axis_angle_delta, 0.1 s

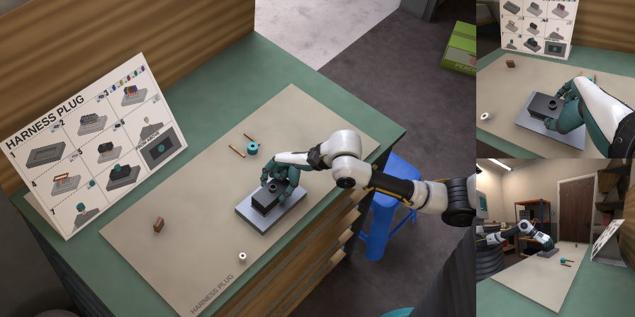R 579 -244 74, 35 44 -82, 78 -63 -1, 30, tips 16 15 124, 14 76 125, 6 45 63, -10 43 55, -22 42 51. Base. Camera 607 535 1247, 5 -59 -80, -100 -9 1

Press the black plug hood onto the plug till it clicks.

position: 0.0 0.0 0.3; rotation: 0.88 0.30 -0.37 0.1; gripper: 4.3; thumb: -0.1 -0.8 0.0; index: 0.0 1.1 0.0; middle: 0.0 -0.1 0.7; ring: 0.0 -0.1 0.3; little: 0.0 -0.1 0.3
base: 0.0 0.0 0.0
